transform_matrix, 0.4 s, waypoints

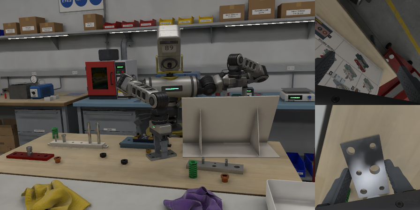R 601 -122 83, 0 0 -100, -96 -29 0, 59. L 271 300 207, 0 0 -100, -33 95 0, 110. Base. Camera 1604 -216 467, -98 9 -19, 9 99 -4
right matrix: 0.290 -0.957 0.003 0.601 -0.957 -0.290 -0.001 -0.122 0.002 -0.002 -1.000 0.083; gripper: 0.059
left matrix: -0.945 -0.327 0.001 0.271 -0.327 0.945 0.004 0.300 -0.002 0.004 -1.000 0.207; gripper: 0.110
base: 0.000 0.000 0.000

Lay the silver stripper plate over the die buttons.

right matrix: 0.792 -0.611 0.000 0.550 -0.611 -0.792 -0.006 -0.127 0.004 0.005 -1.000 0.123; gripper: 0.049
left matrix: -0.945 -0.327 0.001 0.270 -0.327 0.945 0.004 0.301 -0.003 0.003 -1.000 0.207
